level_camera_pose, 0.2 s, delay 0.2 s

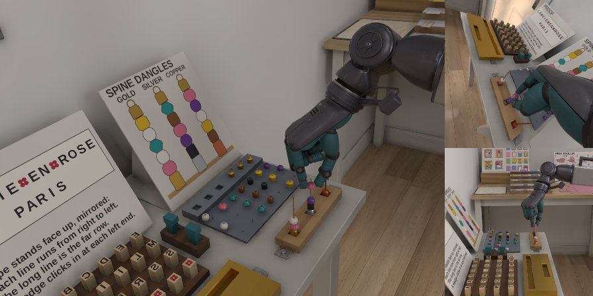R 108 417 565, 4 100 -8, -100 3 -6, 0, tips 15 38 122, 16 64 122, 7 33 77, -8 30 69, -18 31 62. Base. Camera 1300, -5 51 86, 99 11 0
R527604391504600492400503494000t500500500i500500500m500500500r500500500l500500500 B500500500

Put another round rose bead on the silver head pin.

R527609391504600492400503494000t501505498i500496500r499500500l501500500
